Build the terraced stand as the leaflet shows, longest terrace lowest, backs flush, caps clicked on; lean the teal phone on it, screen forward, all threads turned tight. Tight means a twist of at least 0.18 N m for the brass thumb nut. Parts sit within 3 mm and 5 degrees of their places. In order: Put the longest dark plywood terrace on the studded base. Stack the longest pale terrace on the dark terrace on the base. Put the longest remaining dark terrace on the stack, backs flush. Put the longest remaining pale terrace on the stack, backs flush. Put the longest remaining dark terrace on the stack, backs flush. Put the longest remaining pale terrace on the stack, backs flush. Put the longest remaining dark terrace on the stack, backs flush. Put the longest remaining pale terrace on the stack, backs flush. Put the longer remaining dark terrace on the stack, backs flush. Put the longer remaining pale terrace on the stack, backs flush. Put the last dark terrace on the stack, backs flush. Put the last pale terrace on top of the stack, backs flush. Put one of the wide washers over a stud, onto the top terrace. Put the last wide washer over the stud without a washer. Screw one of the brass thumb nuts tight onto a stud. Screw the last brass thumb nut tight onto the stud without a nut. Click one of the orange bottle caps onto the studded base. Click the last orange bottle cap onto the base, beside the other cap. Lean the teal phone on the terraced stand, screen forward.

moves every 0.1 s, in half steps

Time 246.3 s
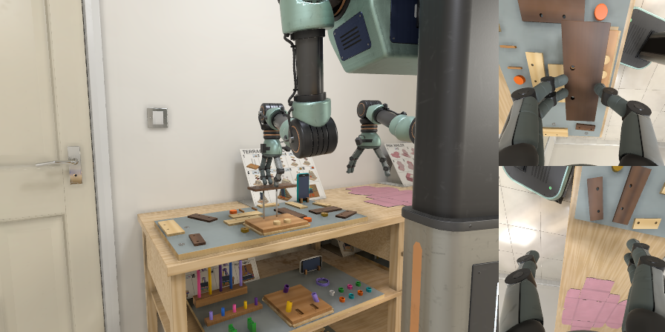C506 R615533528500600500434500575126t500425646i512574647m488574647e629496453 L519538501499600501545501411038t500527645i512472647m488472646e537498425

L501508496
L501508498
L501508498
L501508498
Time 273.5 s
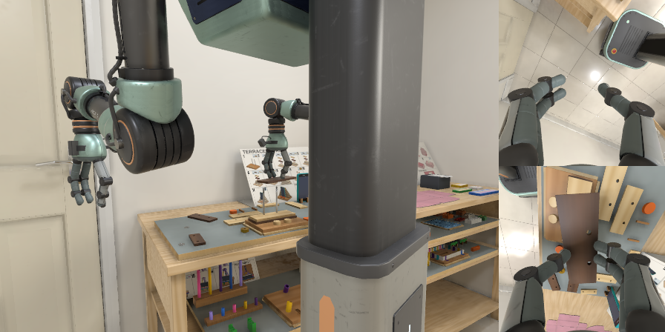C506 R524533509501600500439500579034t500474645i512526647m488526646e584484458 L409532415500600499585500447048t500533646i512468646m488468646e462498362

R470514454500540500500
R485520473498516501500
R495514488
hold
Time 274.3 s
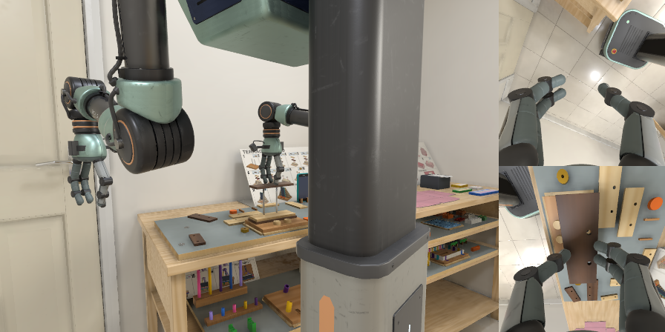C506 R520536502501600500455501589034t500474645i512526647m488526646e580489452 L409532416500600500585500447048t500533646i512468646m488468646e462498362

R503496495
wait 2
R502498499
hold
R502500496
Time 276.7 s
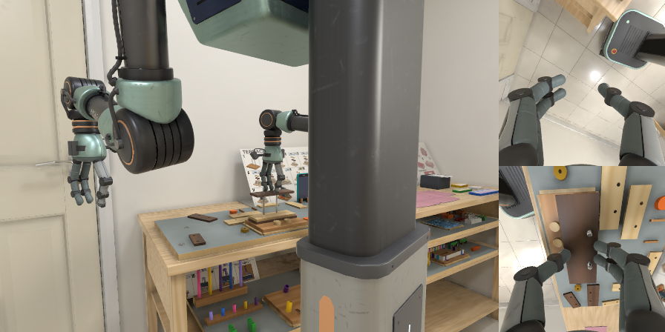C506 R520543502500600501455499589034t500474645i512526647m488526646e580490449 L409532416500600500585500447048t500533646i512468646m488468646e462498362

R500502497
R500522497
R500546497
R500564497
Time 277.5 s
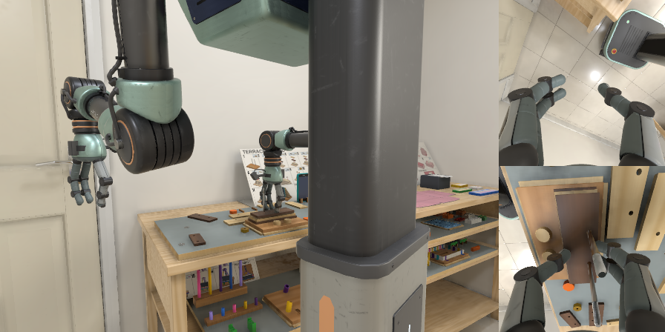C506 R520561502500600500455500589034t500474645i512526646m488526646e574494443 L409532416500600500585500447048t500533646i512468646m488468646e462498362

R500504497
Rt500514496i500489497m500489497
Rt500503499i500498499m500498499
Rt500495500i500504500m500504500
Rt500493500i500506500m500506500
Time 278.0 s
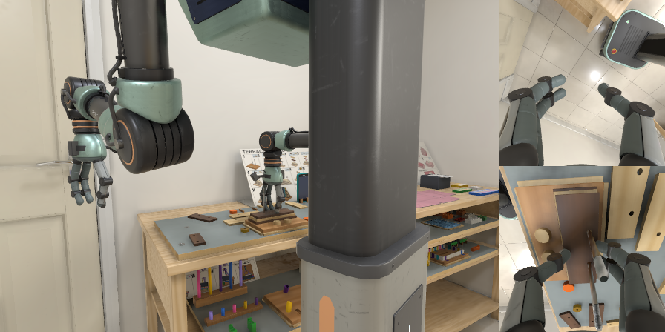C506 R520561502500600501455499589035t500474645i512526646m488526646e574494443 L409532416500600500585500447048t500533646i512468646m488468646e462498362

Rt500492501m500506501
Rt500494501
Rt500496501i500501500m500501500
Rt500500501
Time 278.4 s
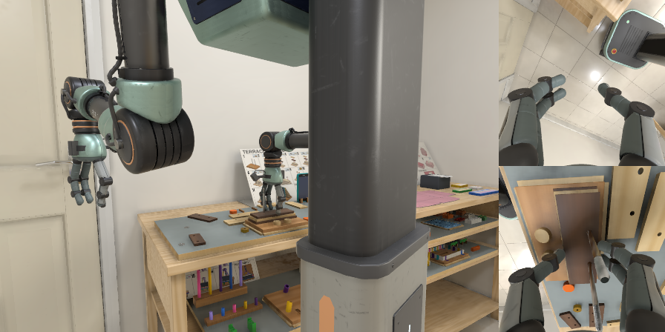C506 R520561502500600501455499589047t500466646i512531646m488531647e574494443 L409532416500600500585500447048t500533646i512468646m488468646e462498362

Rt500502500
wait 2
R502474499
R502446499
R502418499
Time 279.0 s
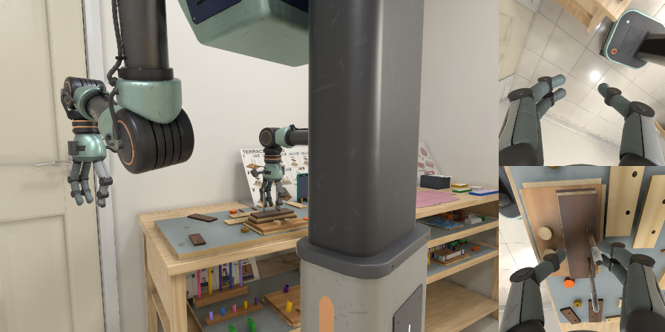C506 R520556502500600501455499589046t500468646i512531646m488531647e576493444 L409532416500600500585500447048t500533646i512468646m488468646e462498362

R496408498
R474428501
R450464504t500496500i500504500m500504500
R426508506
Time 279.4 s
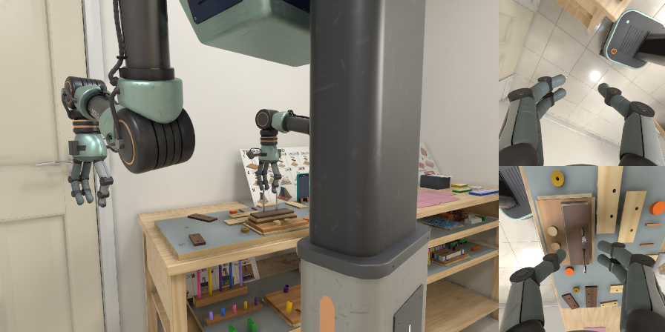C506 R515542503500600501455499589048t500467646i512532646m488532647e573493448 L409532415500600500585500447048t500533646i512468646m488468646e462498362

R410540507
R405556506
R409558505500500500500
R420558506
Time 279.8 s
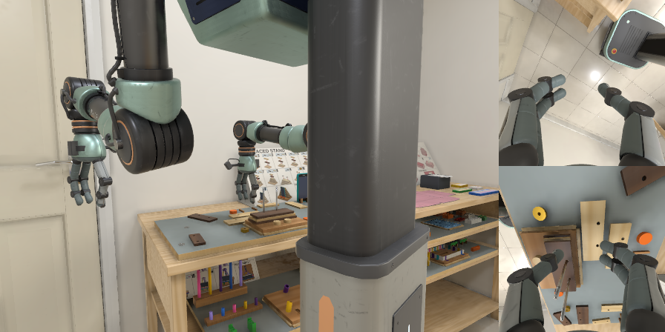C506 R496553505500600500455500589054t500464646i512535646m488535647e549497445 L409532416500600500585500447048t500533646i512468646m488468646e462498362

R433558505
R456550504
R482536500
R496520498
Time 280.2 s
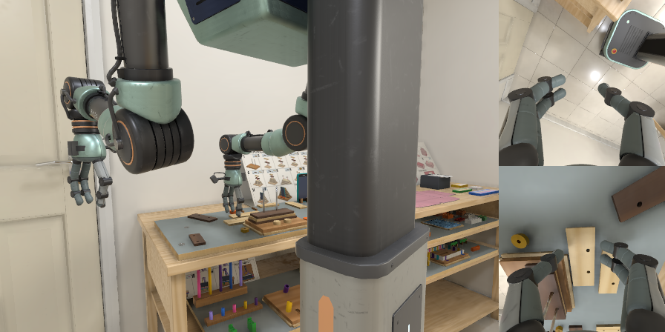C506 R485564506500600500455500589054t500464646i512535646m488535647e537495446 L409532416500600500585500447048t500533646i512468646m488468646e462498362

hold
hold
hold
hold
hold
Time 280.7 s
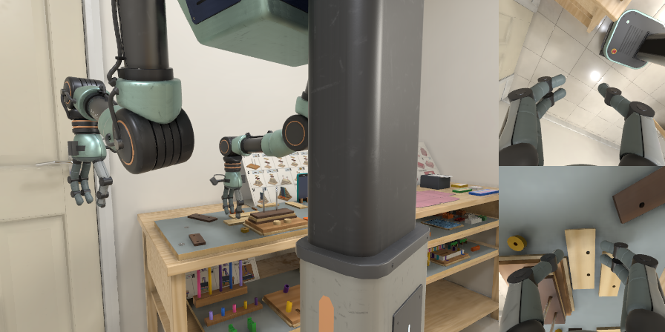C506 R485565506500600500455500589054t500464646i512535646m488535647e537495446 L409532415500600500585500447048t500533646i512468646m488468646e462498362

R503498500
hold
hold
R500498500
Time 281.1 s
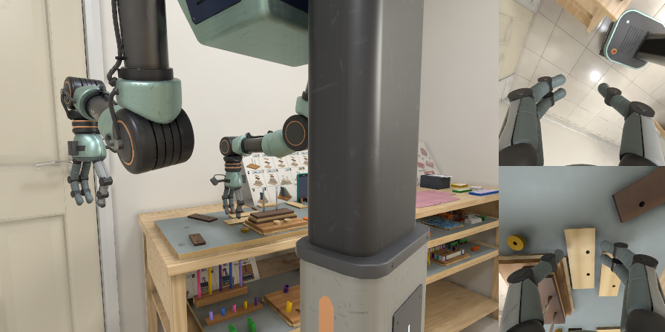C506 R486565506500600500455500589054t500464646i512535646m488535647e538495446 L409532415500600500585500447048t500533646i512468646m488468646e462498362

hold
hold
R502508496
R500518494
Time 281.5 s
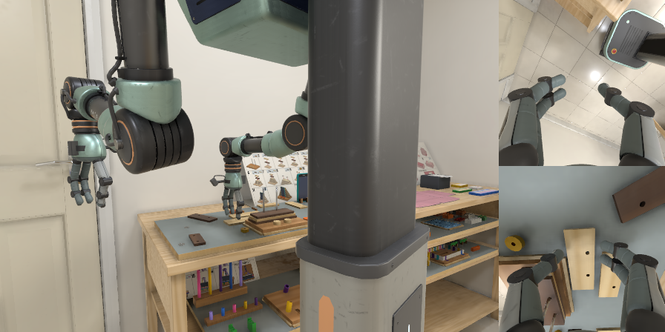C506 R486566506500600500455500589054t500464646i512535646m488535647e537495446 L409532415500600500585500447048t500533646i512468646m488468646e462498362

R499520493
R499514496
R500510497
R500508500
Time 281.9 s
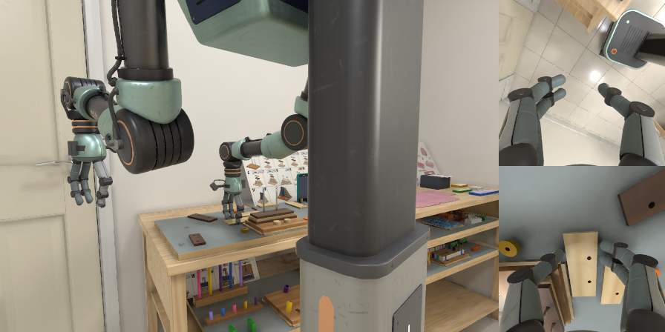C506 R485570505500600500455500589054t500464646i512535646m488535647e537495446 L409532415500600500585500447048t500533646i512468646m488468646e462498362

R502504499
hold
hold
Rt500504500i500496500m500496500
Rt500505500i500495500m500495500
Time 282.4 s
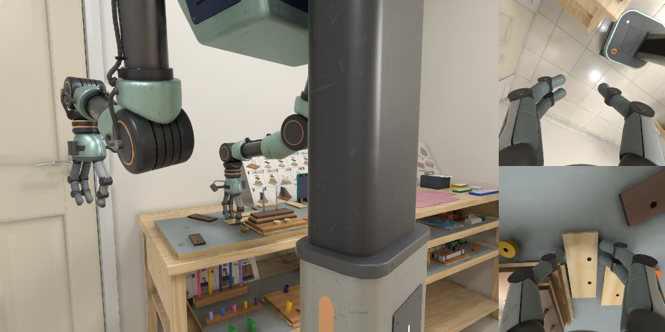C506 R485570505500600500455500589050t500466646i512533646m488533647e536495446 L409532415500600500585500447048t500533646i512468646m488468646e462498362

Rt500505500m500495500
Rt500506500i500495500m500495500
Rt500501500i500495500m500495500
Rt500504499i500498500m500497500
Rt500507498i500497499m500496499
Rt500508498i500496499m500496499
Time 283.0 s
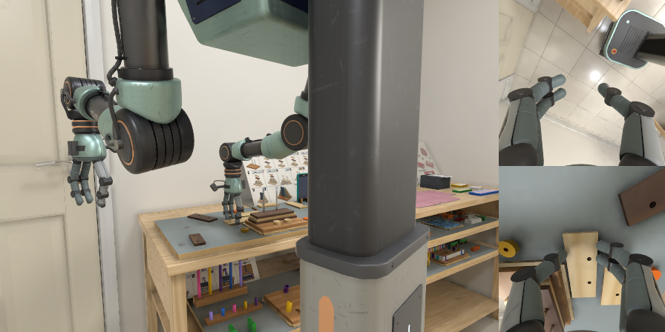C506 R485570505500600500455500589042t500470645i512529646m488529647e537495446 L409532415500600500585500447048t500533646i512468646m488468646e462498362

Rm500495499
hold
Rt500504500i500496500m500495500
Rt500504499i500495499m500495499
Rt500505499m500495499
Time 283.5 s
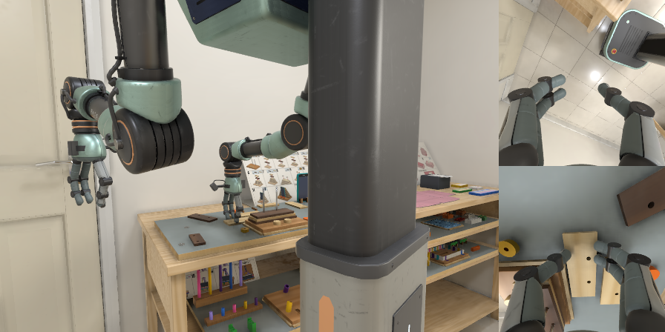C506 R485570506500600501455499589032t500475644i512525646m488525646e536495446 L409532415500600500585500447048t500533646i512468646m488468646e462498362

Rt500506499i500495499m500495499
Rt500507498m500495499
Rt500508498i500494499m500494499
Rm500493499
Rt500509497i500493498
Rt500510497i500492498m500492498
hold
Rt500512496i500491498m500491498
R502500496
R502488496t500514495i500490497m500489497
R503472497
R506446498t500515495i500488497m500488497
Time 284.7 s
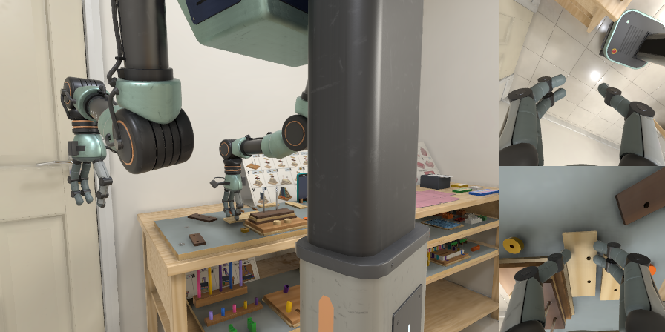C506 R486566505500600500455500589032t500476645i512525646m488525646e537496446 L409532416500600500585500447048t500533646i512468646m488468646e462498362

R509426495t500516494m500487496
R514414495
R520408493t500518494i500486496m500486496
R526402490499500498500
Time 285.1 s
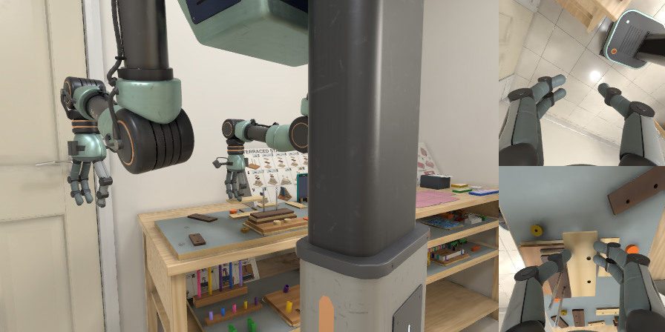C506 R489547504500600501455499589032t500476645i512525646m488525646e542496445 L409532415500600500585500447048t500533646i512468646m488468646e462498362

R535406488
R553424485
R571444478t500519493m500485495
R577472475
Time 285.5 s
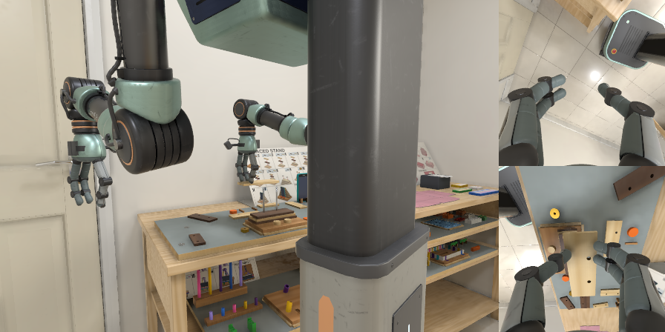C506 R501533501500600500455500589032t500476645i512525646m488525646e553497446 L409532416500600500585500447048t500533646i512468646m488468646e462498362

R575494477
R554512482
R530518489
R512512495
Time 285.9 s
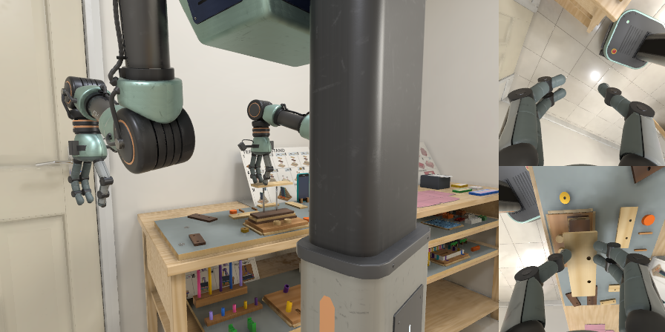C506 R511536498500600500455500589032t500476645i512525646m488525646e567495446 L409532416500600500585500447048t500533646i512468646m488468646e462498362

hold
hold
hold
R500498494503500500500
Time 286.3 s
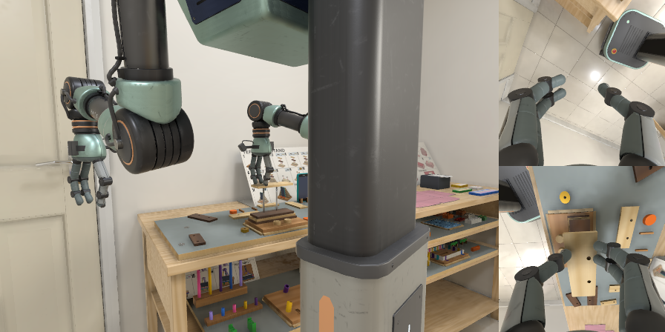C506 R510536498500600500455500589032t500476645i512525646m488525646e568495446 L409532416500600500585500447048t500533646i512468646m488468646e462498362

R498498491
R498498491503500500500
hold
hold
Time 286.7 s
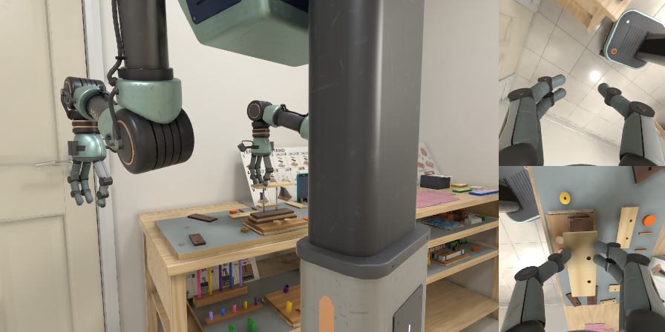C506 R510536497500600502455499589032t500476645i512525646m488525646e568495444 L409532416500600500585500447048t500533646i512468646m488468646e462498362

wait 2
R502502499498498501500
R502504499
R502506499
R500508497
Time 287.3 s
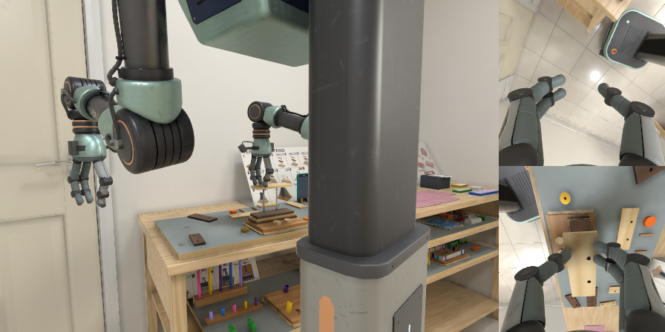C506 R510537497500600501454499589032t500476645i512525646m488525646e568495445 L409532416500600500585500447048t500533646i512468646m488468646e462498362

R500508497
R500508497
R502508499
R502506499
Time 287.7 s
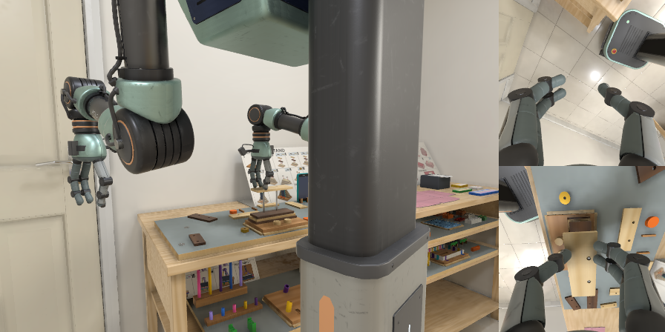C506 R510539497500600501454499589032t500476645i512525646m488525646e568496444 L409532416500600500585500447048t500533646i512468646m488468646e462498362

R500506497
R500508497
R500508497
R500508500
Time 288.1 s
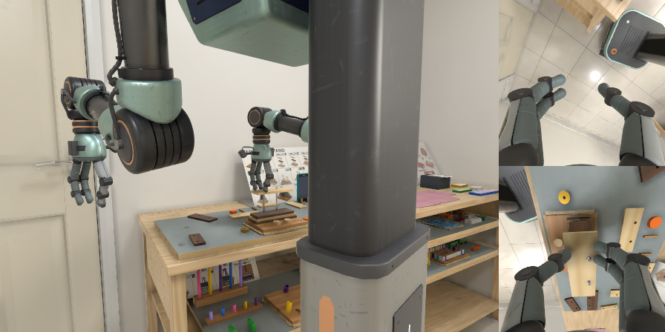C506 R510541497500600501454499589032t500476645i512525646m488525646e568496443 L409532416500600500585500447048t500533646i512468646m488468646e462498362

R500508500
R502504499
hold
hold
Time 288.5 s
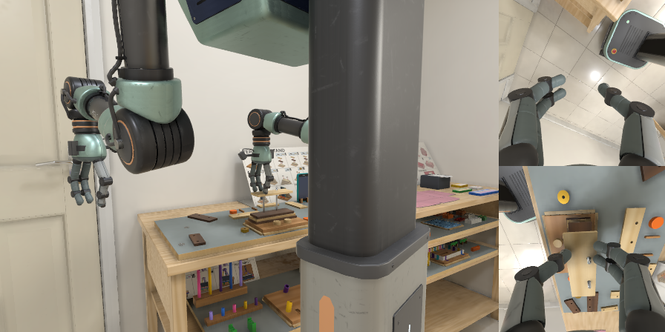C506 R510543497500600501454499589032t500476645i512525646m488525646e568496443 L409532416500600500585500447048t500533646i512468646m488468646e462498362

R500520497
R500544497
R500560497
R500562497
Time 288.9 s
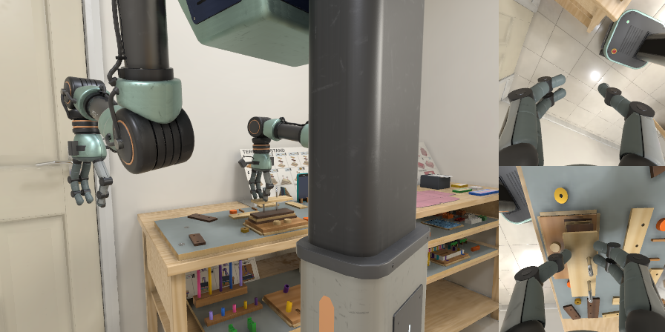C506 R510551497500600501454499589032t500476645i512525646m488525646e566497440 L409532415500600500585500447048t500533646i512468646m488468646e462498362

R500550497
R500532497
R502516499
Rt500518493
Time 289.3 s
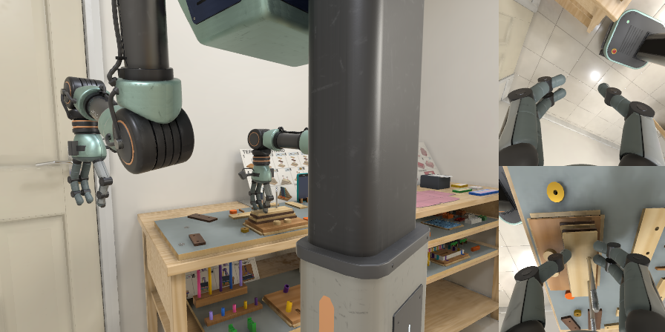C506 R510559497500600501454499589032t500476645i512525646m488525646e565497438 L409532416500600500585500447048t500533646i512468646m488468646e462498362

Rt500513495i500490497m500490497
Rt500502499i500499499m500499499
Rt500494500i500505500m500505500
Rt500492501i500506501m500506501
Rt500492501m500506501
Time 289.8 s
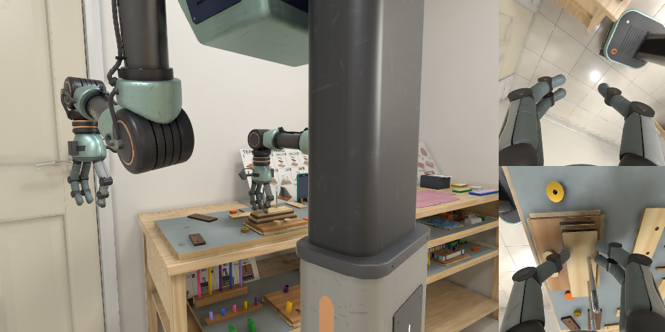C506 R510559497500600501454499589039t500472645i512528646m488528646e565498438 L409532416500600500585500447048t500533646i512468646m488468646e462498362

Rt500494501m500503500
Rm500501500
Rt500501500
hold
hold
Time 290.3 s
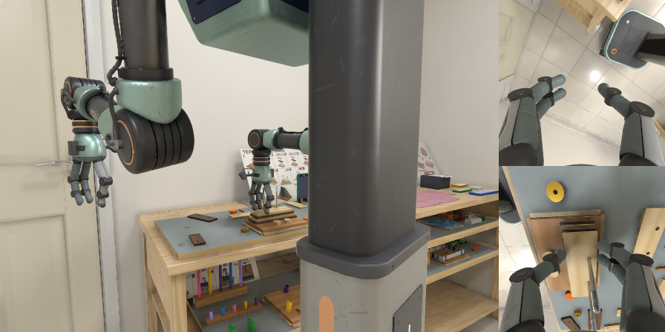C506 R510559497500600501454499589046t500468645i512530647m488531647e565498438 L409532416500600500585500447048t500533646i512468646m488468646e462498362

R500486497
R500476497
R503482497
hold
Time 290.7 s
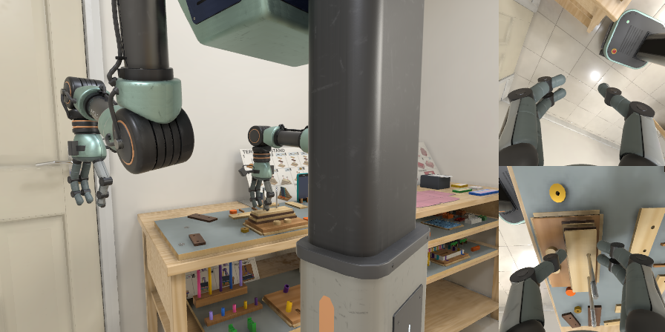C506 R510556497500600501454499589045t500468645i512530647m488531647e565497439 L409532415500600500585500447048t500533646i512468646m488468646e462498362

hold
R499496498
hold
Rt500494502i500506501m500506501
Rt500480504i500520503m500520503
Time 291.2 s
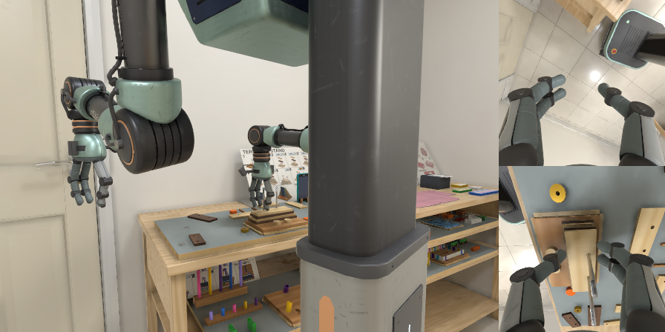C506 R510556497500600501454499589048t500467646i512532647m488532647e565497439 L409532416500600500585500447048t500533646i512468646m488468646e462498362

Rt500467503i500529502m500534502
Rt500465498i500535498m500534499
Ri500525496m500524496
Rt500488496i500514497
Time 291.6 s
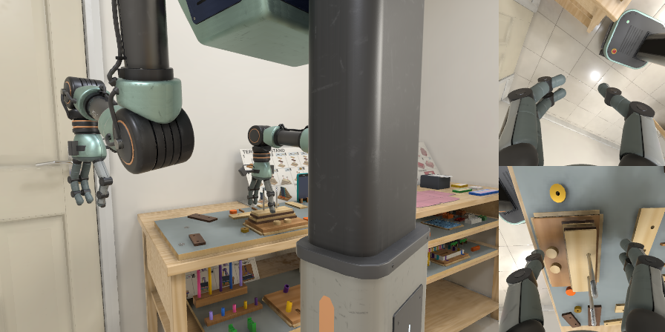C506 R510556497500600501454499589123t500429647i512569648m488570648e565497439 L409532416500600500585500447048t500533646i512468646m488468646e462498362

Rt500495498
Rt500498499
R502496499t500505500i500496500m500496500
R502482499t500513500i500488500m500487500
